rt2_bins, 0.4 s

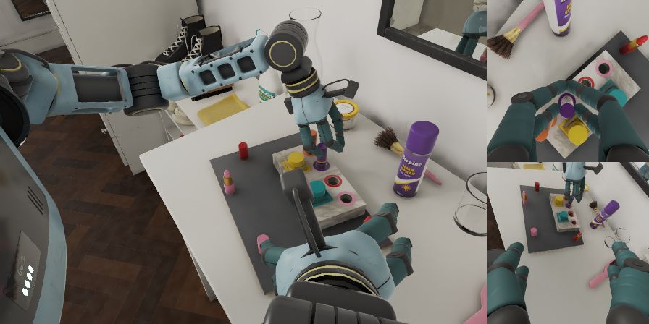R 424 -111 252, 39 64 -66, 92 -23 32, 112, tips 19 -66 131, 19 66 131, -19 66 131, -19 -66 131. L 588 180 98, 30 -27 -92, -66 -75 1, 0, tips 19 5 131, 19 -9 130, -19 -17 131, -19 16 131. Camera 305 -282 572, 16 71 -69, 95 -31 -10

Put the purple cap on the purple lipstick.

0 128 128 128 128 128 128 0 128 128 128 128 128 128 128 128 128 128 128 128 128 128 131 128 128 128 190 128 145 129 128 114 129 128 120 129 128 136 130
